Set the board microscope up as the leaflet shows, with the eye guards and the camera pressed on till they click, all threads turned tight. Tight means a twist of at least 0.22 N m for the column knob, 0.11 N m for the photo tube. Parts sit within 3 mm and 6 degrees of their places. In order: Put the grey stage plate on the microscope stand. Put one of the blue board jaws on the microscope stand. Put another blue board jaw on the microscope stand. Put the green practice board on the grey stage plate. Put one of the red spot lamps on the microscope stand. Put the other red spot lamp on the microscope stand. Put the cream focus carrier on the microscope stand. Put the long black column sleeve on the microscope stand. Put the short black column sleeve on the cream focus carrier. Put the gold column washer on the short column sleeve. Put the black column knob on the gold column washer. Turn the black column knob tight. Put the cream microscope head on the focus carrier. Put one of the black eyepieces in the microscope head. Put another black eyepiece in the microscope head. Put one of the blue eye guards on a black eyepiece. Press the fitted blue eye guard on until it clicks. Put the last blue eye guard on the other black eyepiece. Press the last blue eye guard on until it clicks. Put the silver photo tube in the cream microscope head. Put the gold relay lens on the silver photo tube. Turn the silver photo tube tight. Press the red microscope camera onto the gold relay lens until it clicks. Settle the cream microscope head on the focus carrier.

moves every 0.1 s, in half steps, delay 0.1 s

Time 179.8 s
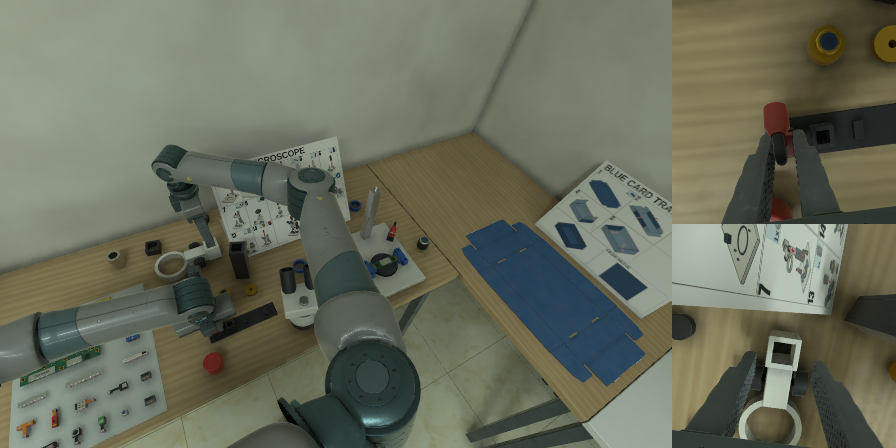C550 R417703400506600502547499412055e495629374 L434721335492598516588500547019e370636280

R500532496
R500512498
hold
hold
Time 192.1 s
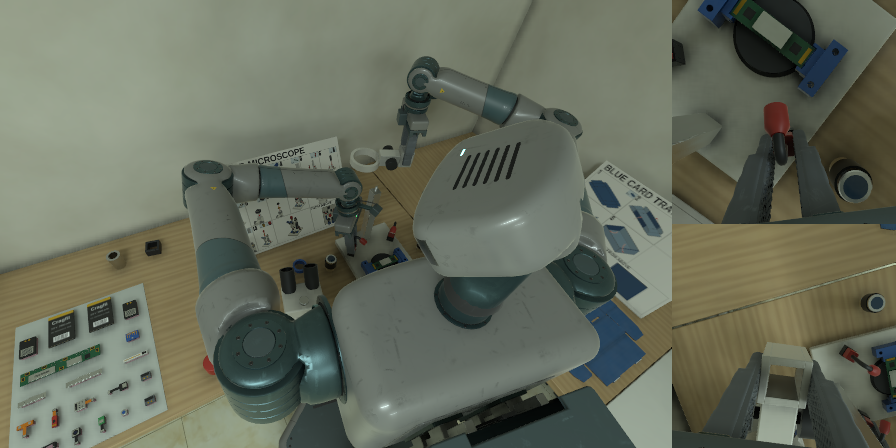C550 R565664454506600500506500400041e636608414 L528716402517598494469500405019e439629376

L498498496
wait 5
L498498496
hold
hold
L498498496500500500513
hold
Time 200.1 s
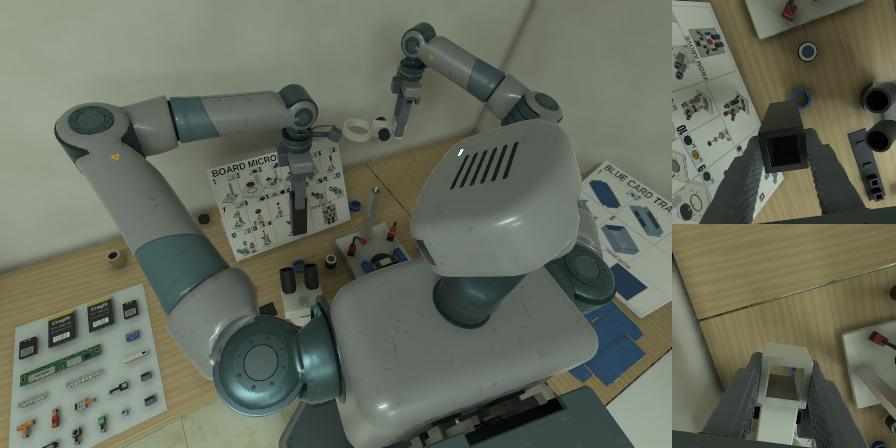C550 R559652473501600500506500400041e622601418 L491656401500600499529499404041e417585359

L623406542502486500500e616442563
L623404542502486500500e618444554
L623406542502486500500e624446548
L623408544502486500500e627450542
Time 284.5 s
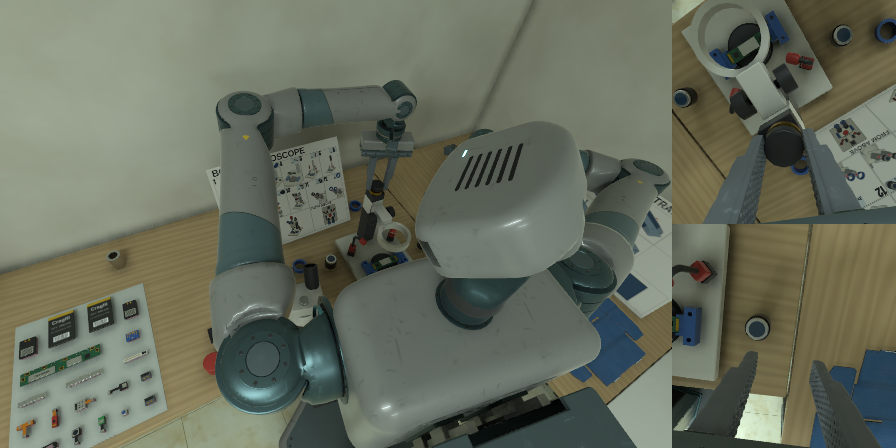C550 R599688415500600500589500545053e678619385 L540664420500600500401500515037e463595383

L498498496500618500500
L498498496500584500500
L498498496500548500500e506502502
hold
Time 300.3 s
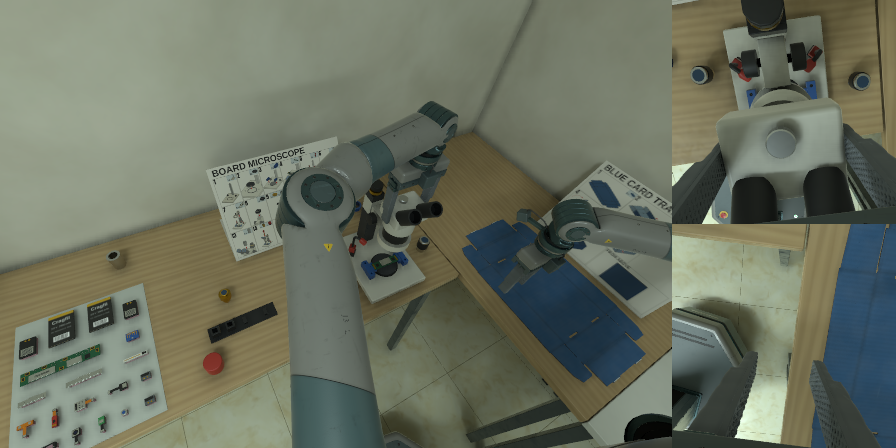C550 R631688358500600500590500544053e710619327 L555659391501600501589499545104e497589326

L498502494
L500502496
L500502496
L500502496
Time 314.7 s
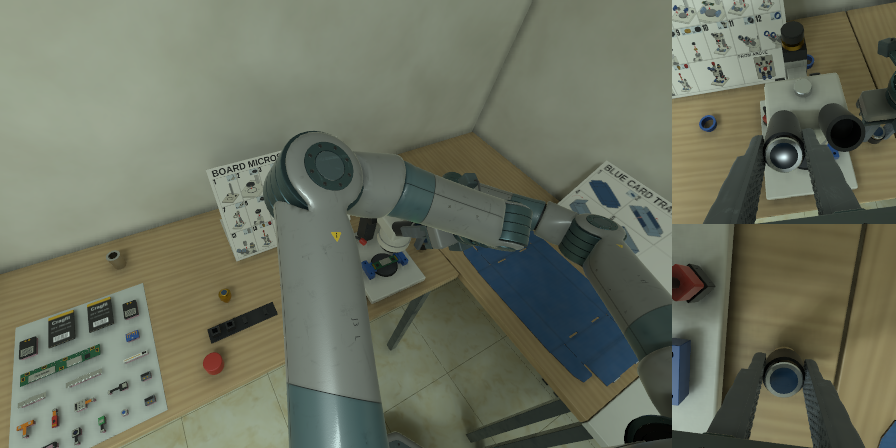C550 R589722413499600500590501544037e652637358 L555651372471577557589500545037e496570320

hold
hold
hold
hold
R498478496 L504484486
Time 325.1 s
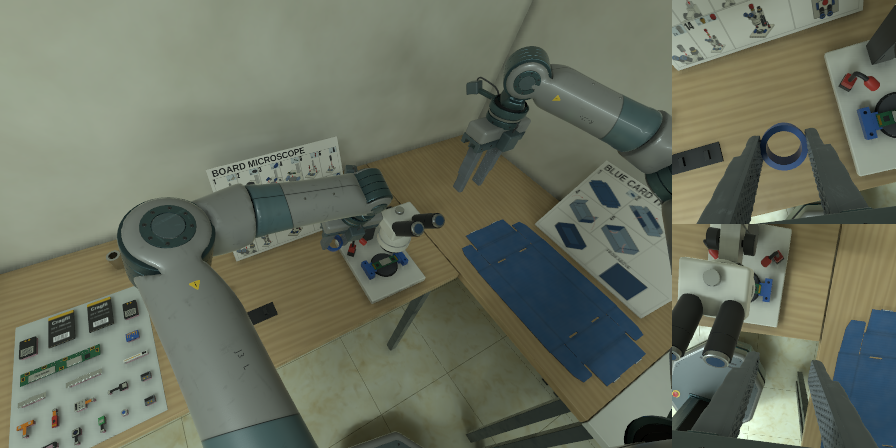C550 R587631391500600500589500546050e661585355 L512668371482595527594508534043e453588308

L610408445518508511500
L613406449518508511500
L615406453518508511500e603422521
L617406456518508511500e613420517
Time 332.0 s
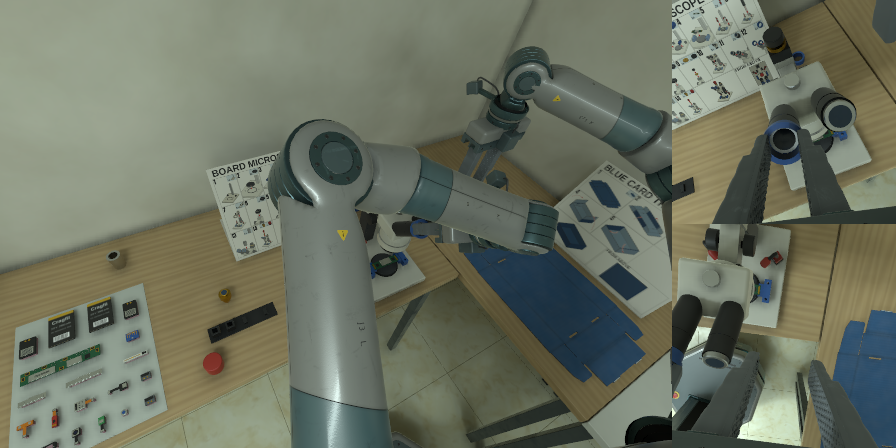C550 R587631391500600500589500546050e661584355 L558643366471576558595517526028e498564318

L490522516
L489524518
hold
hold
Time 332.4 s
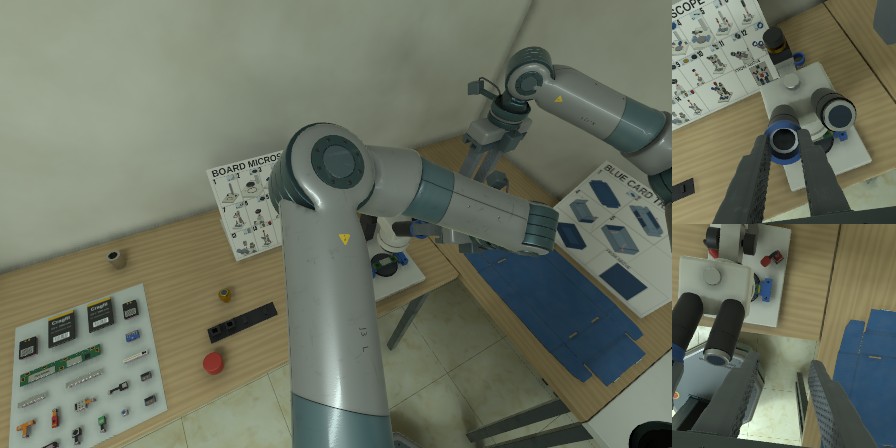C550 R587631390500600500589500546050e660585355 L558643367471576559595517526028e498565318

hold
hold
R496506504500508500509 L494508504
R496516506500516500500 L500494494
R496542506500534500500 L501480482
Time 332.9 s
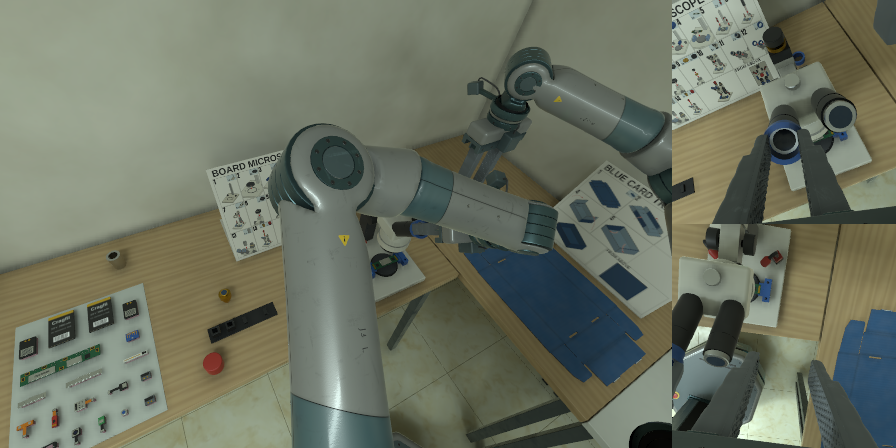C550 R587631391500600500589500545052e660585356 L558643367471576558595517526028e498565318

R496564502500552500500 L497468470
R498578496500564500500 L477464465
R498578498500564500500 L449474464
R496566502500546500500 L423488470e423490476
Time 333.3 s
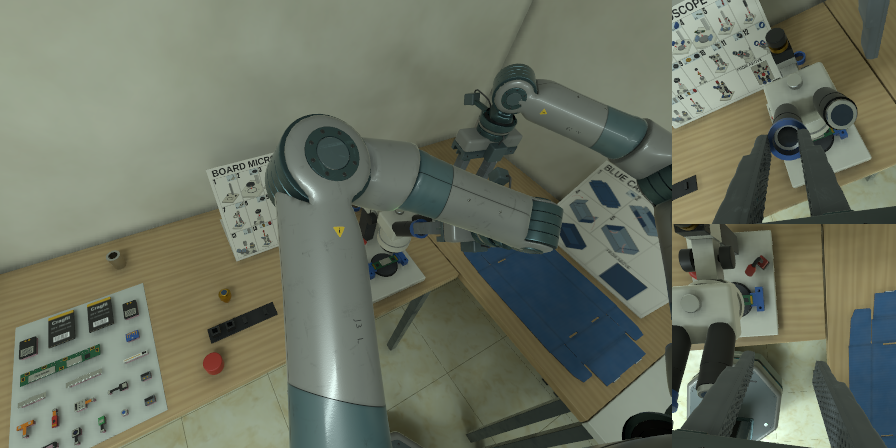C550 R586641393500600500598500520059e661589356 L558640364471576558595517526028e497562316

R492550508500526500500 L411498473500500500522e417494474
R492528508 L423502476e427496476
R496512504 L443502476
L471500483500500500500
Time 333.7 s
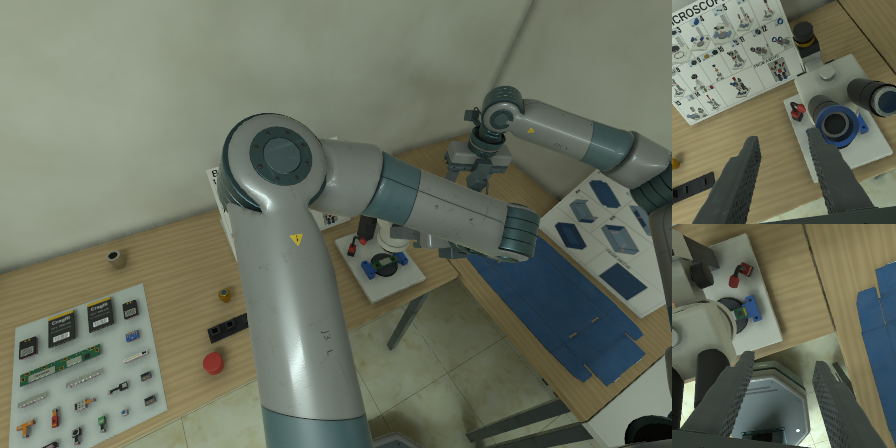C550 R585651394500600500600500499059e662594357 L543639359471576558595516526050e482560311

L488498488
hold
hold
hold
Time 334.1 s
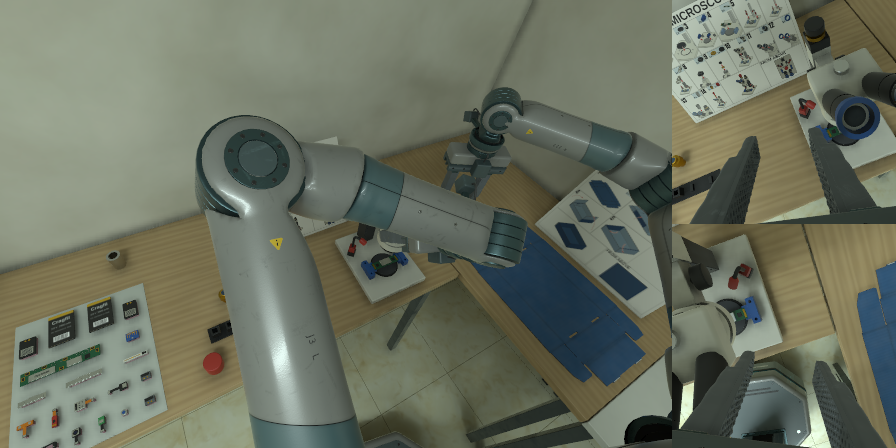C550 R586651394500600500600500499059e662594357 L541639357471576559595516526050e480560310

hold
hold
hold
hold
hold
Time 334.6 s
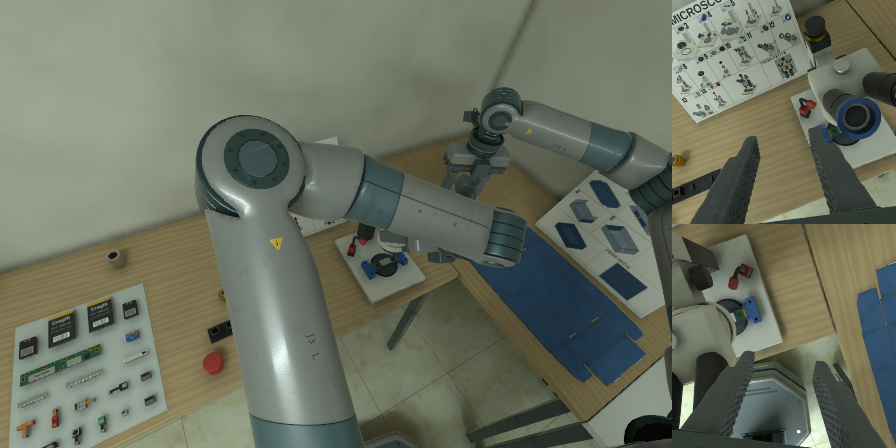C550 R586651394500600500600500499059e662594357 L541639357471576558595516526050e480560310

B504502500
B511505500
B520509499
B528512499
B535516499
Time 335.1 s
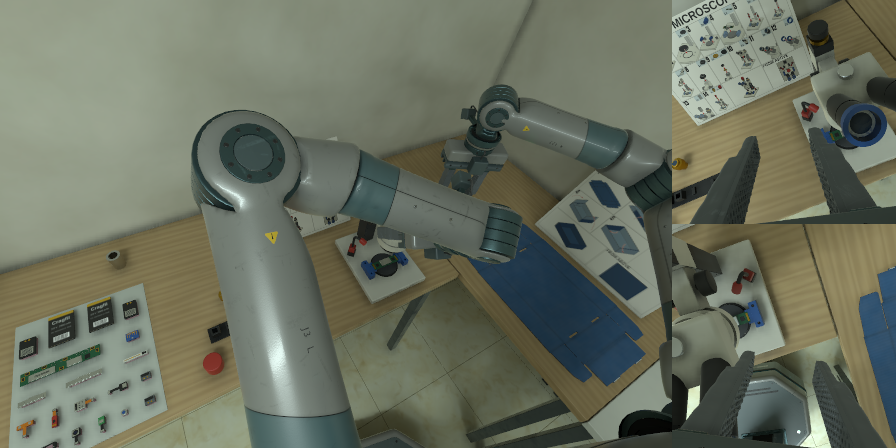C550 R583651397500600500600500499059e658594361 L538638360471576559595517526050e477560314

B541518499
B546520499
B549521499
B551523499
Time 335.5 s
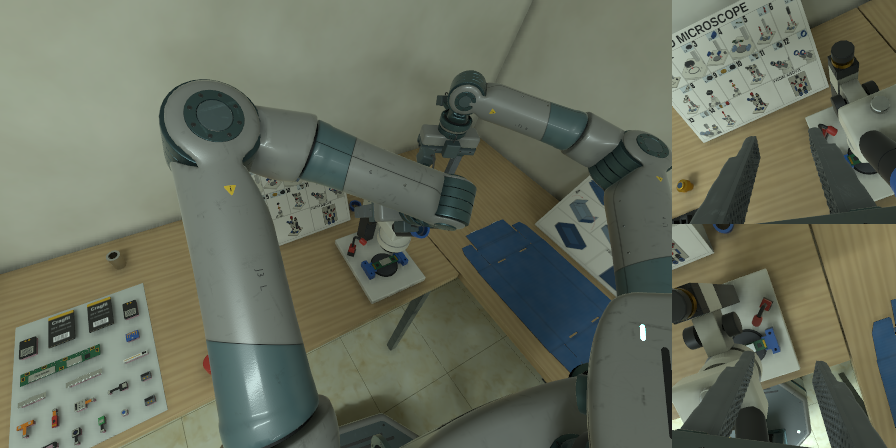C550 R571651412500600500600500499059e647594375 L526639376471576558595516525050e466560329

B552523499
B552523499
B550522499
B547521499
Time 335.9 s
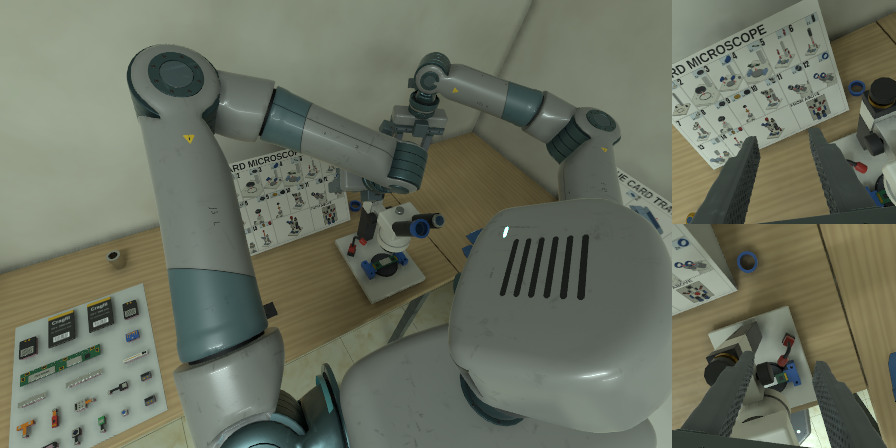C550 R556651431500600500600500499059e632594393 L511639394472576559595516525050e451560347

B542519499
B537517499
B530514499
B523510499
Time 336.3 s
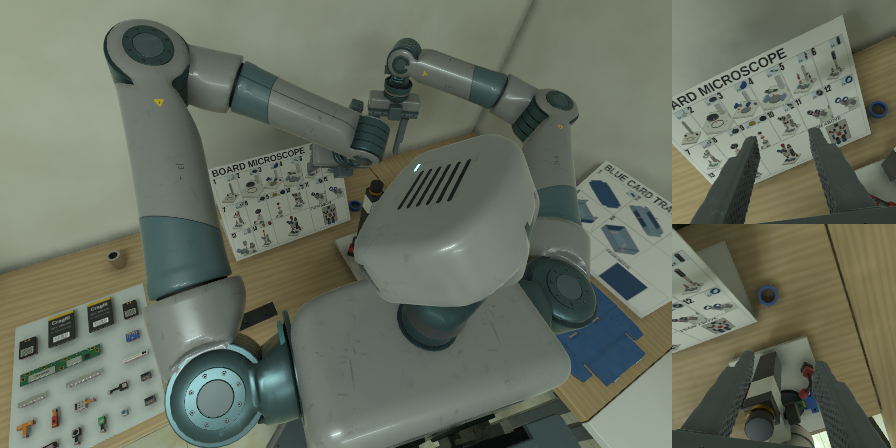C550 R543651446500600500600500498059e620594408 L498639410472576559596516525050e438560363

B515506499
B507503500
hold
hold
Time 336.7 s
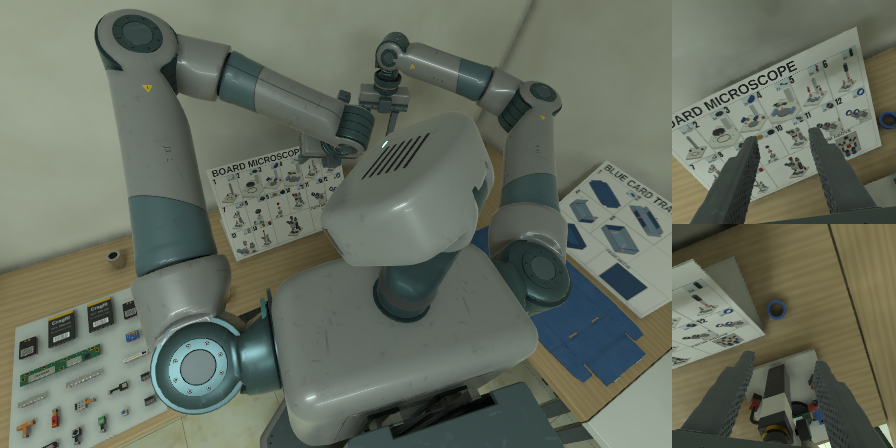C550 R539651452500600500600500498059e615594414 L493639416472576559596516525050e433559370

hold
hold
hold
hold
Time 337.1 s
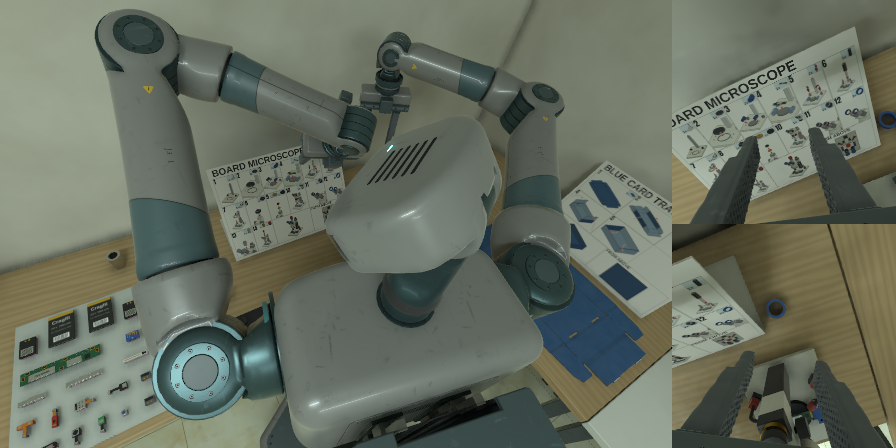C550 R539651452500600500600500498059e615594414 L494639415472576559596516525050e433560369

hold
hold
hold
hold
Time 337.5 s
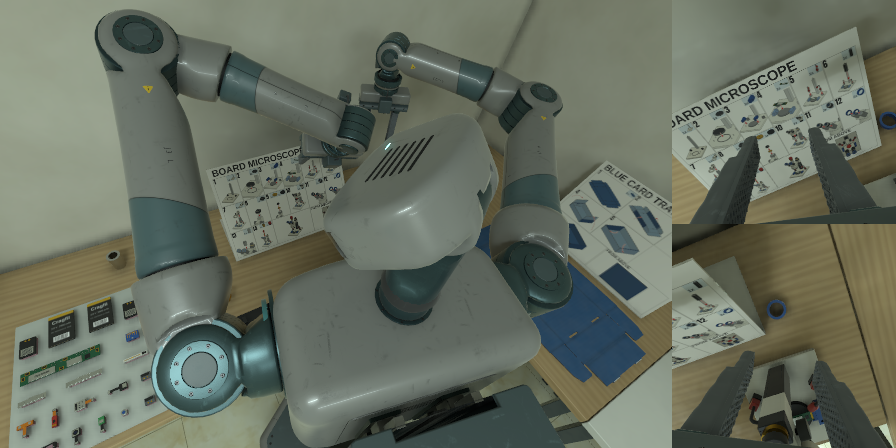C550 R539651452500600500600500498059e615594414 L494639416472576559596516525050e433560369

hold
R496504500
R494512502500504500500
R490536506500516500500
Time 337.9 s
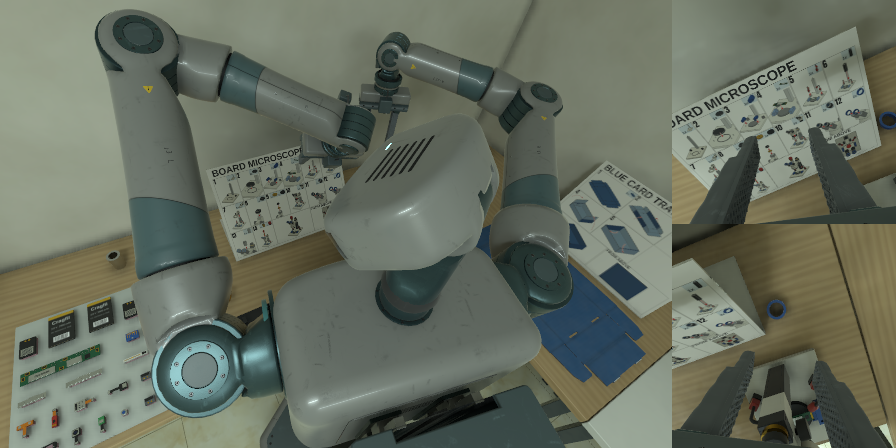C550 R539651452500600500600500498059e615594414 L494639416472576559596516525050e433560369

R486564508500528500500
R484596512500546500500
R482618515500560500500
R484632514502572500500
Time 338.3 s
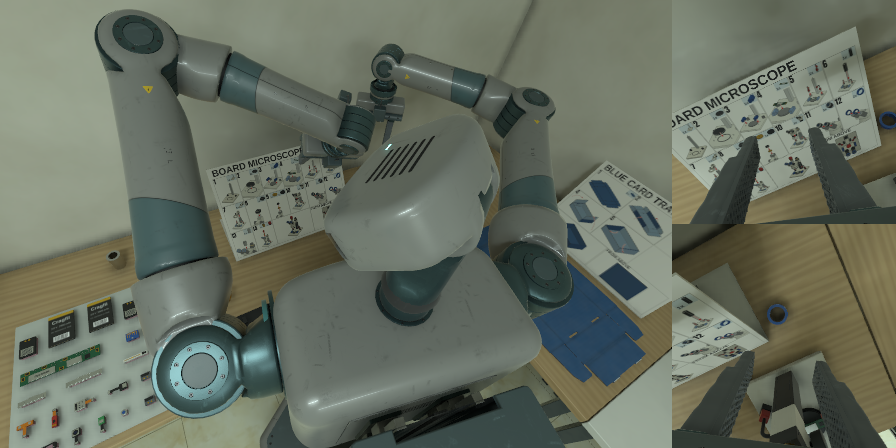C550 R537661454500600499599500484059e613599415 L494639416472576559596516525050e433560369

R484638512502576500500
R488640508502576500500e476572509
R490642506500576500500e480570505
R494640502500574500500
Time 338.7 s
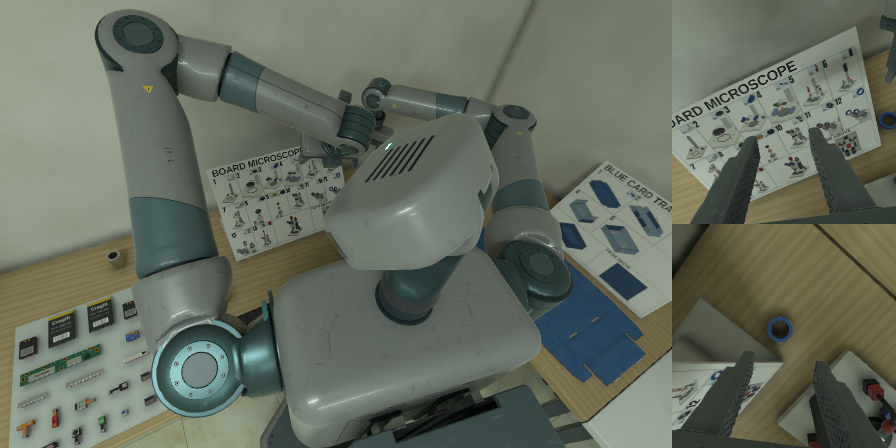C550 R535684457500600499583500444059e610611417 L494639416472576559596516525050e433560369

R496636502502572500500
R496616500502558500500
R498596498502542500500
R498570496502524500500
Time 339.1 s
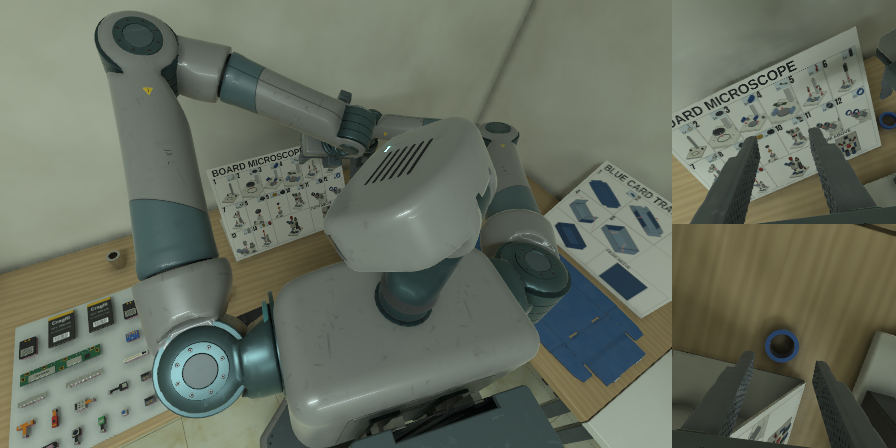C550 R534708458500600499553499415059e607622417 L494639416472576559596516525050e433560369

R498548498
R498526498
R498510498
hold
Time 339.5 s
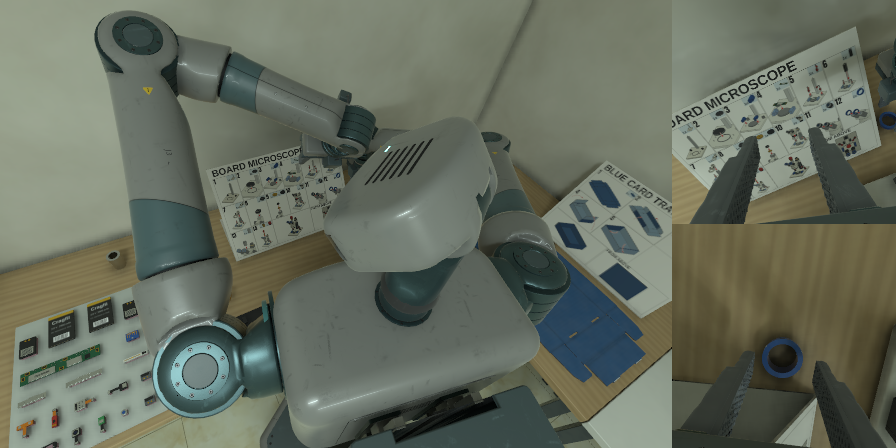C550 R534718458500600500543500410059e605628417 L494639416472576559596516525050e433560369

hold
hold
R500518498
R500536500
R500546500
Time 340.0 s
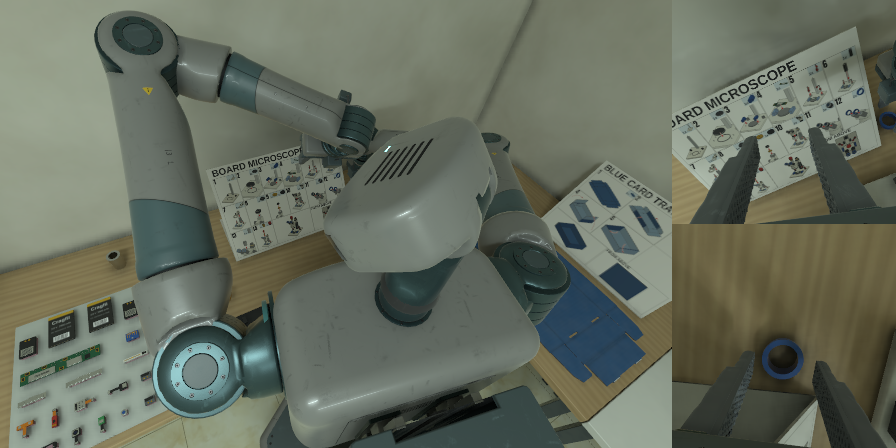C550 R534720458500600500544500410059e605630417 L494639416472576559596516525050e433560369

R498538500
R498524498
hold
hold
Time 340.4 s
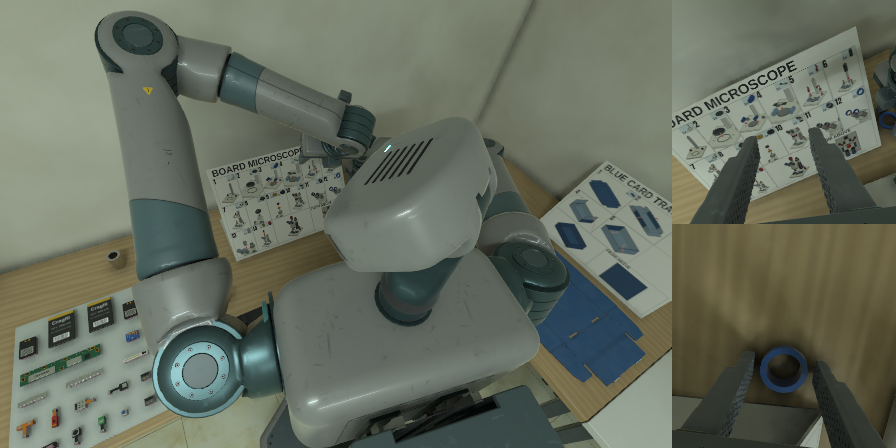C550 R534726458500600500544500410059e604633417 L494639416472576559596516525050e433560369

hold
R500498496500500500460
R500498498500500500460
R500498498500500500460
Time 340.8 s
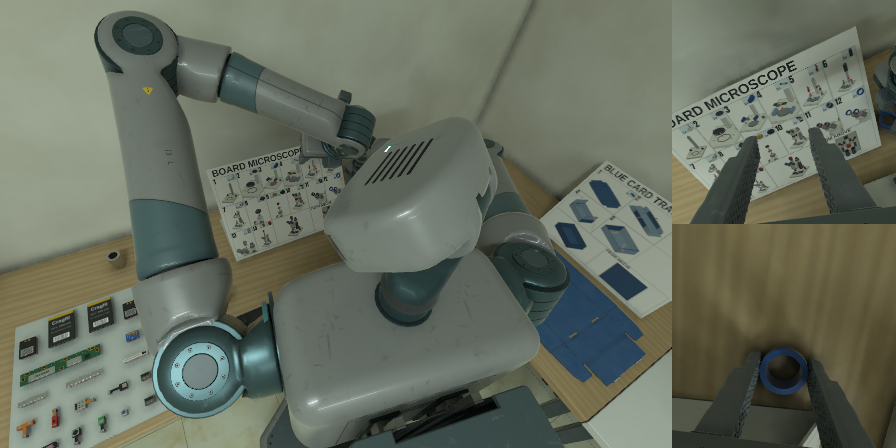C550 R534727458500600500544500410044e604633417 L494639416472576559596516525050e433560369

R500498498500500500490
R500498496500500500490
R498498496500500500490
hold
R498498498
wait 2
R500498498
hold
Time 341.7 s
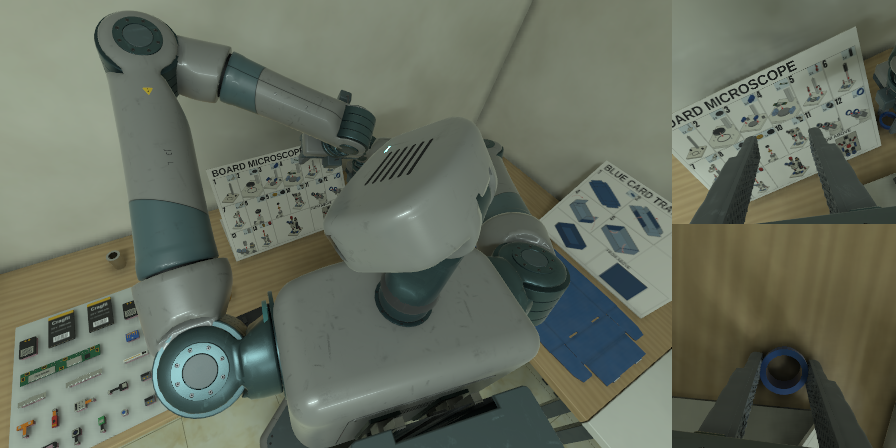C550 R534727458500600500544500410044e604633417 L494639416472576559596516525050e433560369

hold
R500478498
R504456496
R518424495504496500500
R536402491506492498500
R560384486512486498500
